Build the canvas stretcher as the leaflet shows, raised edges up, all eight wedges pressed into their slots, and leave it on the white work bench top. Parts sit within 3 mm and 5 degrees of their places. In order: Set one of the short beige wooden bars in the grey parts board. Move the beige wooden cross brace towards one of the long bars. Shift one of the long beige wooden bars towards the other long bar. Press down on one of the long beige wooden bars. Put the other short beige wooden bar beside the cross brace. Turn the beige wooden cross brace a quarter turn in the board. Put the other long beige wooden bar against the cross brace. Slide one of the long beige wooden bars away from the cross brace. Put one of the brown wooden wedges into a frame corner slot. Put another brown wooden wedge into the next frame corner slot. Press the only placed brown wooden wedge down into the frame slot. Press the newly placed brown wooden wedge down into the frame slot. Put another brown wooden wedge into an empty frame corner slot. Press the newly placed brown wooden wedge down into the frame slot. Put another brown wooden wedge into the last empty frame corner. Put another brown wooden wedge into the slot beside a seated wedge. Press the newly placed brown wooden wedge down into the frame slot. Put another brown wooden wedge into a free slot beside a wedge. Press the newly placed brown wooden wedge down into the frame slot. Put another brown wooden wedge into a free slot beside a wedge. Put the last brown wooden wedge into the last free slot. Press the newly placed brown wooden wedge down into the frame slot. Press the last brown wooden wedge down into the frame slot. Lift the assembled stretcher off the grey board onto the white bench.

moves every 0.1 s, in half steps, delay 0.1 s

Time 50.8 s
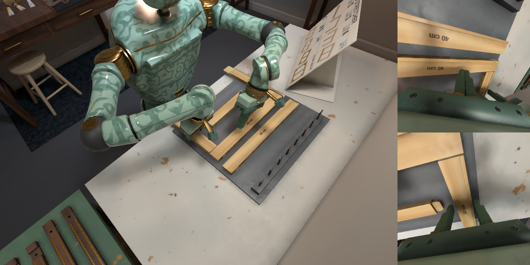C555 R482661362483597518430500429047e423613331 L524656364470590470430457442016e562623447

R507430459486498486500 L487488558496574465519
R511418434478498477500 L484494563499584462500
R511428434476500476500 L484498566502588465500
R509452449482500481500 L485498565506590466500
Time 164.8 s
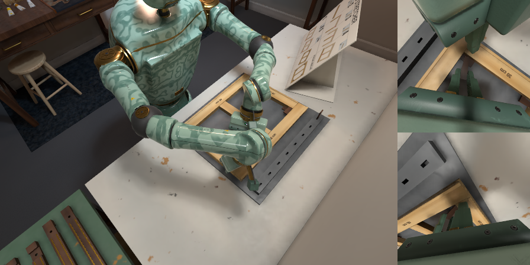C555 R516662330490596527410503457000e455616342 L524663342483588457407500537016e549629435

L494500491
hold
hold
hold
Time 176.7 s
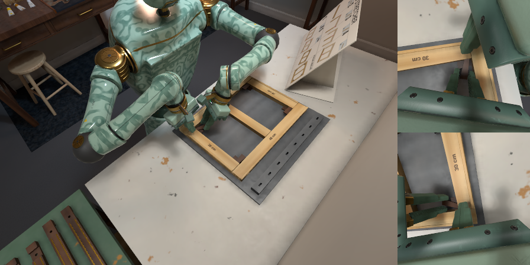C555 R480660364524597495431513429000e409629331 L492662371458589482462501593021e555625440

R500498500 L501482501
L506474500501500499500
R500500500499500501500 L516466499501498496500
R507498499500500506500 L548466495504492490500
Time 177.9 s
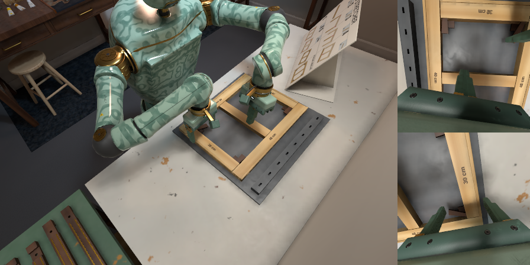C555 R489660361499600500429499430088e427623332 L536652364490598483442508581000e558606443

L626496483502478473500
R499500501 L598496488500482477500
L569496494499488482500
L535498496499494490500
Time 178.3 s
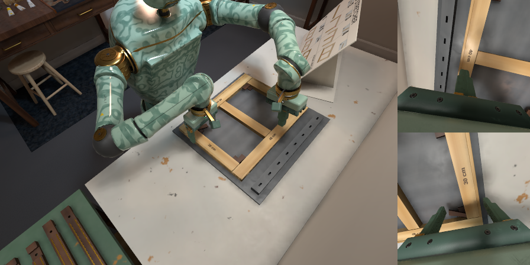C555 R490660361499600500429499429088e427623332 L561652361510598484432518571000e555603441

hold
hold
hold
hold
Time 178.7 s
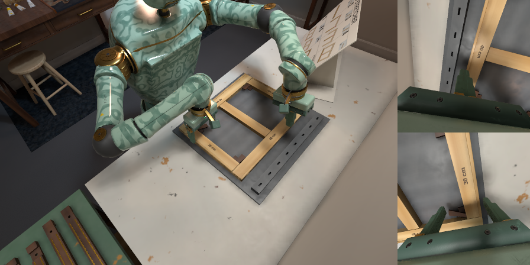C555 R490660361499600500429499429088e427623332 L566652360514598484431521569000e555603441

R499498501500500500504
hold
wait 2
R499500501
R499508507
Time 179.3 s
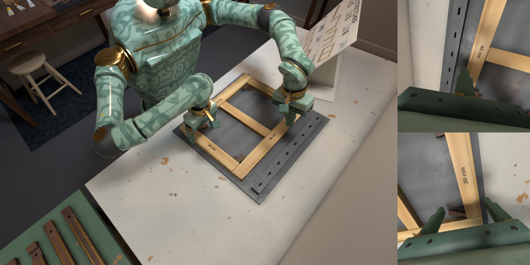C555 R489660361499600500429499429092e427623332 L566652360514598484431521569000e555603441

R497516511
R498522510
R500524506
R500524503
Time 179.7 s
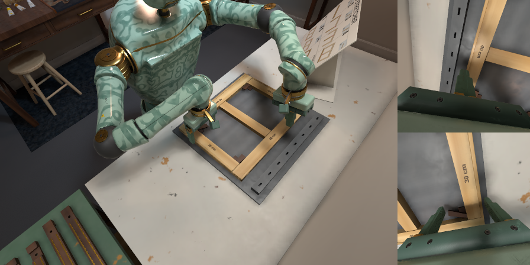C555 R489663362499600500429499429092e427625332 L566652360514598484431521569000e555603441

R499518501
R493510501
R487502501
R483496505
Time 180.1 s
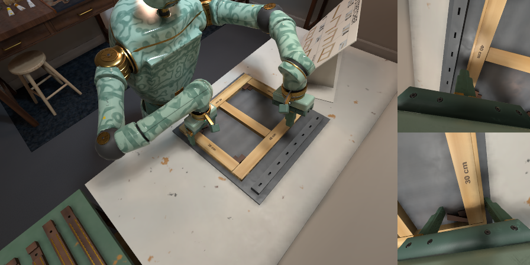C555 R489667363499600500429499429092e427627332 L566652360514598484431521569000e555603441

R480494511
R480494514
R480494514
R479494513
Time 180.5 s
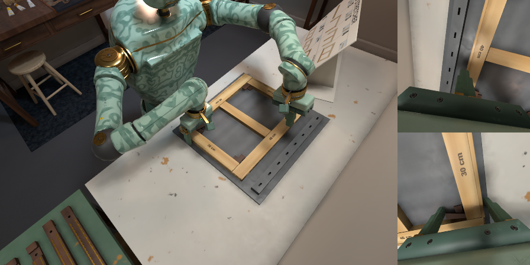C555 R485667364499600500429499429092e424627332 L566652360514598484431521569000e555603441

R481496513
R491498511
R501498510
R504498507
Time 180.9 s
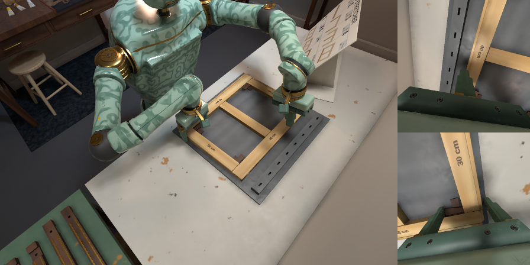C555 R482666367499600500429499430092e422627331 L565652360514598484431521569000e555603441

hold
hold
R499498501500500500490
hold
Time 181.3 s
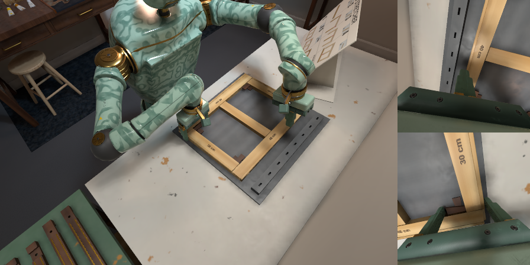C555 R483666367499600500429499429092e424627331 L566652360514598484431521569000e555603441

hold
hold
R499498499500500500483
hold
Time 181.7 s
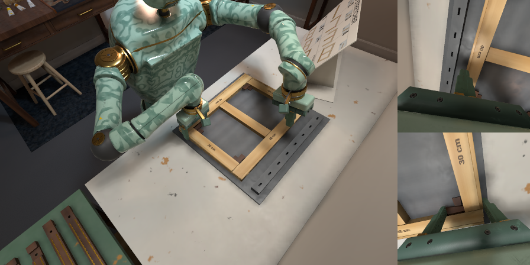C555 R483666367499600500429499429082e424627331 L566652360514598484431521569000e555603441

R499498501
R499498501
hold
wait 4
R499498501500500500510
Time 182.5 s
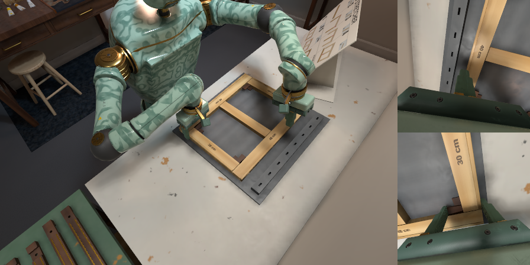C555 R483666367499600500429499429074e423627331 L566652360514598484431521569000e555603441

R499498501500500500509
hold
hold
hold
R500486500 L492502489
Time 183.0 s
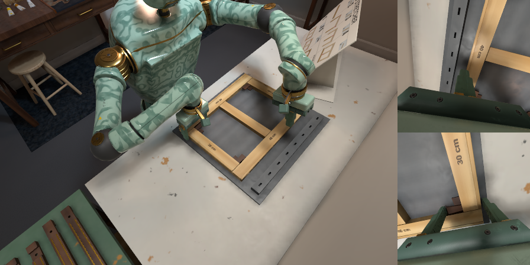C555 R482665367499600500429499429083e423627331 L566652360514598484431521569000e555603441

R500468500 L483508472
R501460504500494500500 L475520455
R503466511500488500460 L471528445
R511476531500468500460 L475530455
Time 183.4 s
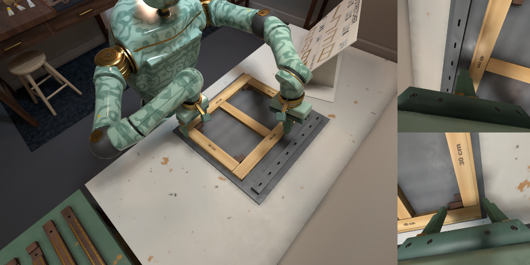C555 R483660368499600500431499428083e424624331 L562655353514598484431521569000e549605435

R521480555500442500460 L485524476499500499500
R528486574501422501460e569486516 L496516493
R532494584503412500460
R533498585501408499460
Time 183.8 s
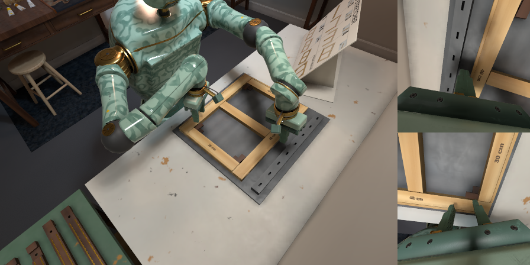C555 R488656379498600500468499405026e434620333 L560660348515598484431521569000e541609429

R532498587501408499500
R532500587501408499500
R532500587501408499500
R529504575501418499500
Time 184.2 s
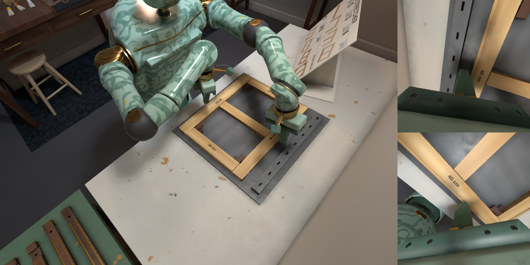C555 R495656397499600500534500406000e451616340 L559660348515598484431522569000e541609428

R523510564501432499500e552500536
R517516543503454500500
R507518521503478500500
R501512507501494499500
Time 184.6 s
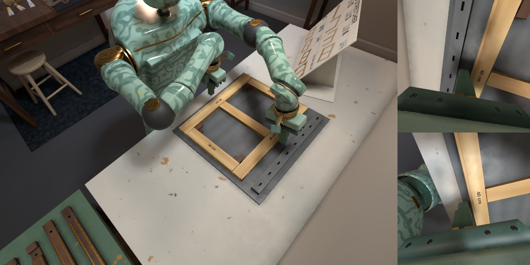C555 R499659408498600500570501429000e462614347 L559660348515598484431522569000e541609428

hold
hold
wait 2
R499510499 L500510503
R500522497 L499524504
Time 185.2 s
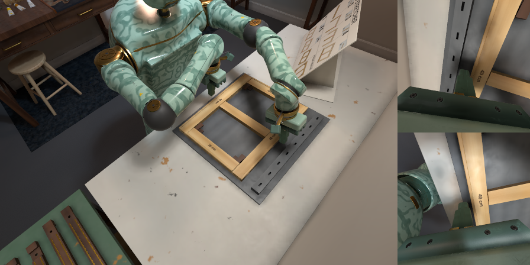C555 R499660408499600501571501429000e463615348 L559660348515598484431522569000e541609429

R501530496499500499500 L499532504
R501526496 L499528504
R501516496 L496516507
R503506494 L493506507
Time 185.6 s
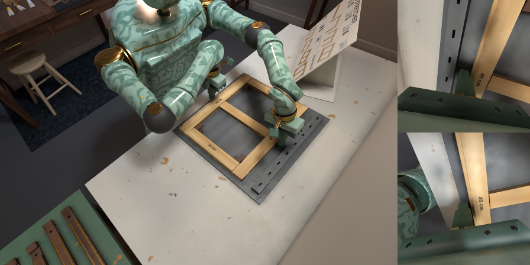C555 R500665407500600500571500429000e462618347 L559665349515598484431522569000e543612430

R506500494 L493500507501500501500
R504498496 L494498506
L496498504
hold
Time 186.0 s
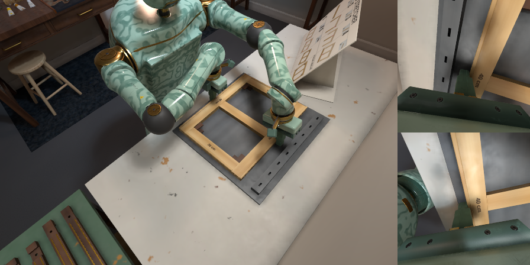C555 R500666406499600500571501429000e461619347 L558666350514598485431521569000e545612430

hold
R497498503 L501498499
R493494507 L506494494
R493476507 L504476496
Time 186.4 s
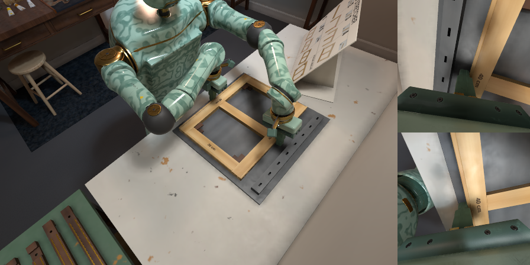C555 R500666406499600500571501429000e461619347 L559666350514598485431521569000e545612430

R499460504 L501456499
R503456500500504500500 L500450508
R507462493500514500540 L500454523
R524472476500538500540 L504454555503500503500
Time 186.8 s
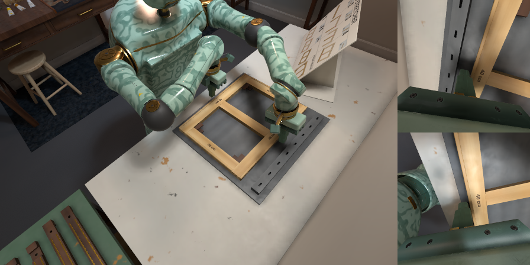C555 R500660407500600500570500429000e462615347 L559659350514598485431521569000e543609430

R540476461500562500538 L506452589506500506540
R551484450500580500500 L507456613508500509540e581468594
R557492444499590501500e501512501 L507460625510500510540
R560498441499592501500 L506462629510500510520
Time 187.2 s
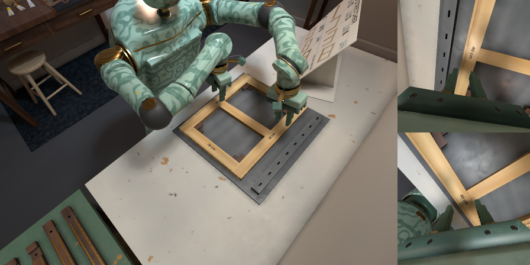C555 R507655399500600501537501407051e461613346 L560650365512598487431517570040e557601445

R560500441499594499500 L507460630510500510500
R560498441499594499500 L506462629510500510500
R559500443499592499500 L506462629510500510500
R551508450497580500500 L506462629510500510500
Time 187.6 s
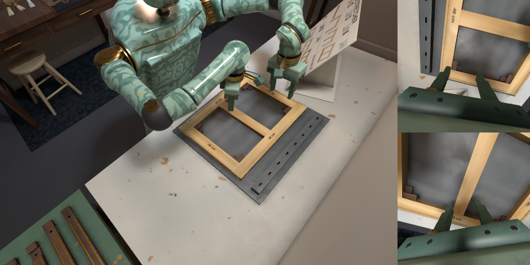C555 R520654387499600501471501404051e462615348 L562642392506600492430510571060e569596467

R540516461497564500500 L506462623508500509500
R524522476499540499500 L503470598508500506500
R510524490499518499500 L502478568507500504500
L500488534
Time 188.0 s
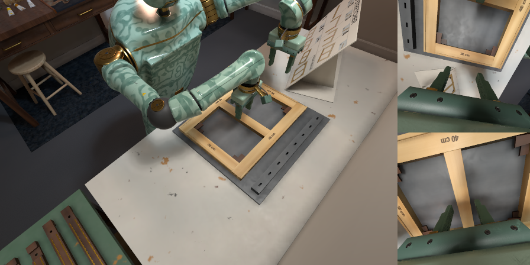C555 R528657379499600501431500428051e465617350 L564635416501600497430503571060e573593488

R500504500499500499500 L500496514503500503500
hold
hold
hold
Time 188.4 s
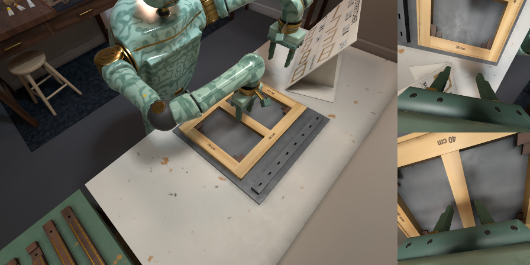C555 R529659378500600500429500429051e465619350 L564634420499600499430500571060e573592491

R499514501500498500500 L499498501
R500528503
R500536503e501532501
R500532503
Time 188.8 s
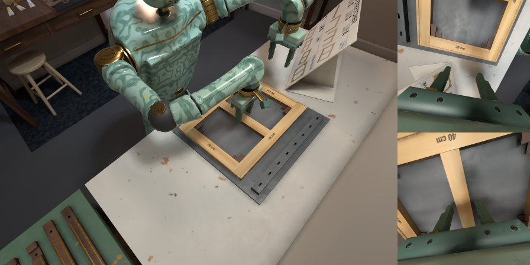C555 R529662378500600500430500429051e465621350 L564634420499600499430500571060e573592491

R499520501
hold
hold
R499498501500500500460
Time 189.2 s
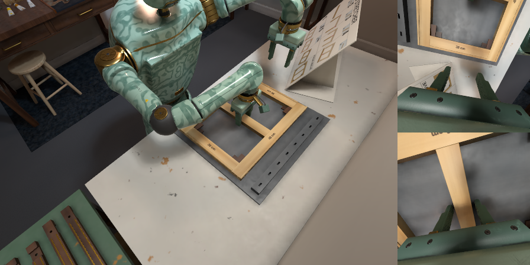C555 R529667378500600500430500429051e465625350 L564634420499600499430500571060e573592491

R499500501500500500460
R499498501500500500461
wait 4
R500496500
R500492500
R499486501
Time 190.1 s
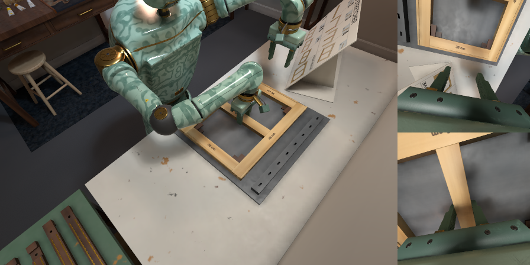C555 R529667378500600500430500429035e465625350 L564634420499600499430500571060e573592491

R499480501
R499474501
R499472501
R499468501
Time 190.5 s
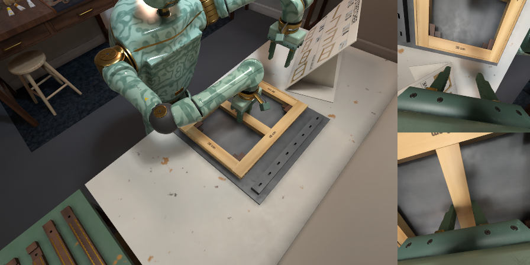C555 R529663378500600500430500429035e465623350 L564634420499600499430500571060e573592491

R499472501
hold
R499492501
hold
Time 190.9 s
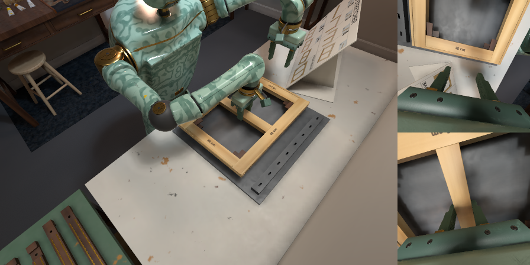C555 R529660378500600500430500429035e465620350 L564634420499600499430500571060e573592491

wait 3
R496494496
R489494489
R479492479500498500500
R471490470500494500500
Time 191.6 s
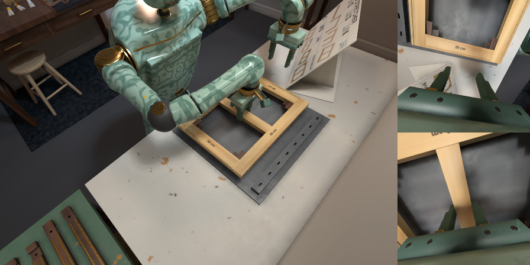C555 R528659377500600500430500429035e464619349 L564634420499600499430500571060e573592491

R459490459500488500500
R450490449500480500500
R443492441500468500500
R440492436499460501500
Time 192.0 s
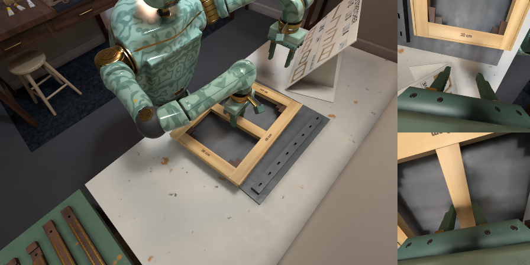C555 R520658369500600500437500422035e455618342 L564634420499600499430500571060e573592491

R437494433499454501500e430492465
R436494432500450503500e424492468
R434494433501450501500
R436494432500450500500
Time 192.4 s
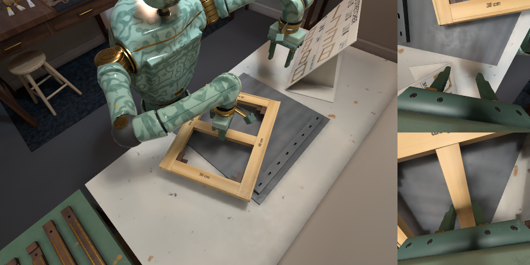C555 R507658356500600500466500406035e440617335 L564634420499600499430500571060e573592491

R434494430499450501500
R433494431499450501500
R434494433499450501500
R434494433501448501500
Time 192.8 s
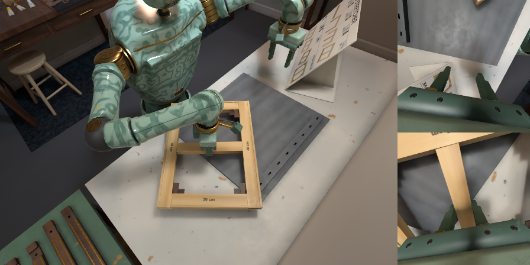C555 R494658341500600500503500400035e423614331 L564634420499600499430500571060e573592491

R436494432500448503500
R436494432499450501500
R437496433499454501500
R438496437500458500500
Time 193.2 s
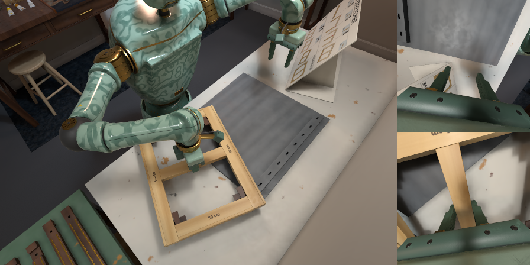C555 R480658327499600500540501409035e409611331 L564634420499600499430500571060e573592491

R443500441500464500500
R447504446499470501500
R452508451499478501500
R459512459499484501500
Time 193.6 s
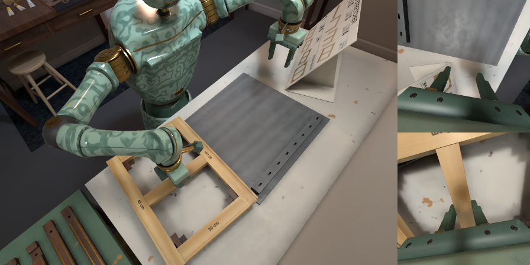C555 R468659315500600501564501423035e399611332 L564634420499600499430500571060e573592491

R469516469500490500500
R478520477500494500500
R487520487
R493518496499498501500
